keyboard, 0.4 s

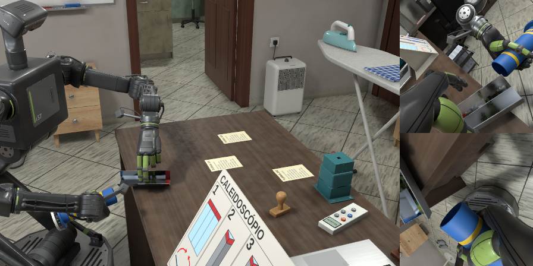R -344 806 1182, -42 3 91, 27 96 9, 14, tips 16 32 122, 21 62 123, 4 61 122, -12 59 119, -28 72 109. L -181 739 1235, 1 100 -1, 1 1 100, 92, tips 15 7 124, 24 -100 125, 6 -100 126, -10 -41 66, -21 -39 59. Base. Camera 796, 0 44 90, 100 0 0

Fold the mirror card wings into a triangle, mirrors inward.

R> x14 ring 0 -2 -1 L> a1 f9 s1 k5 q1 x1
